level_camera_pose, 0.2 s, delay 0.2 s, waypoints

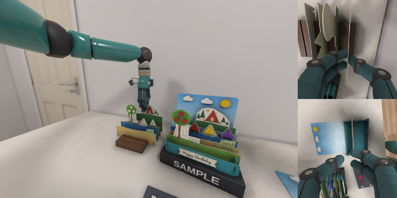R 373 5 34, 0 100 0, -55 0 -83, 11, tips 0 -14 146, 12 13 147, -12 13 146. L -17 140 480, 2 100 3, 37 -4 93, 0, tips 0 9 146, 12 -7 147, -12 -7 147. Base. Head 38 12. Camera 278, 0 21 98, 100 0 0
R593501258500600500445500417011t500500500i500500500m500500500 L496535370502600503537496593000t500500500i500500500m500500500 B500500500 E500500

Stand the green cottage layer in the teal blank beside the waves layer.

Rm500499500 L496527370502600503538496593000t500486492i500512494m500509495
